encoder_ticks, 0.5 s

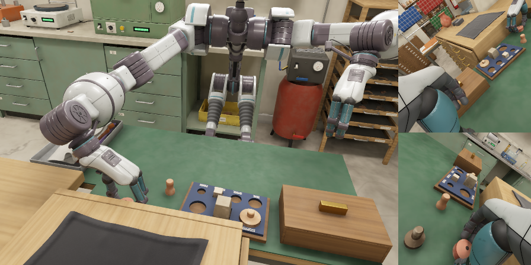R joints 116 21 -54 31 93 -86 -73, 999 -234 26, 0 0 -100, 21 98 0, 40, tips 21 28 153, 29 89 154, 6 89 154. L joints 149 65 -102 108 86 -61 26, 771 305 188, 0 1 -100, -94 33 0, 49, tips 21 -23 153, 30 -93 155, 6 -93 155. Torso joints 273. Camera 1501 22 576, -84 -11 -53, -15 99 3
3367,2287,1429,2395,3104,1074,1218,40,21,28,153,29,89,154,6,89,154,3748,2787,883,3273,3024,1349,2343,49,21,-23,153,30,-93,155,6,-93,155,273

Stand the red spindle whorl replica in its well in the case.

3367,2287,1429,2395,3104,1074,1218,21,21,36,152,29,84,154,6,85,154,3748,2787,882,3273,3024,1349,2343,50,21,-23,153,30,-93,155,6,-93,155,273
